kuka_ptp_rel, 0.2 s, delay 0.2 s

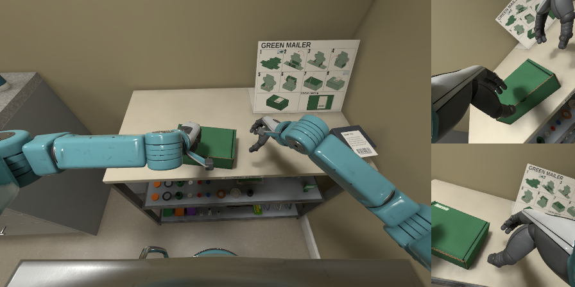R joints 28 34 -41 114 22 -70 70, 484 -127 133, 6 42 -91, 98 -20 -3, 66, tips 15 7 124, 21 87 125, 4 88 125. L joints 64 32 -88 122 17 -85 83, 437 65 156, 13 -2 -99, -98 13 -14, 42, tips 15 -18 125, 21 -75 125, 4 -75 125. Torso joints 376. Base. Head 0 54. Camera 119 0 622, 58 0 -81, 0 -100 0

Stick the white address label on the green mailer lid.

R: PTP_REL {A1 -2.75, A2 6.03, A3 2.66, A4 1.68, A5 3.85, A6 3.75, A7 -1.17}
R: GRIP(53.2)
R: SET_thumb({thumb_x 0.2, thumb_y 8.9, thumb_z -0.1})
R: SET_index({index_x 0.1, index_y -8.2, index_z 0.0})
R: SET_middle({middle_x 0.0, middle_y -8.2, middle_z 0.0})
L: PTP_REL {A1 -0.04, A2 -0.21, A3 -0.06, A4 -0.06, A5 -0.10, A6 -0.17, A7 0.05}
L: GRIP(42.2)
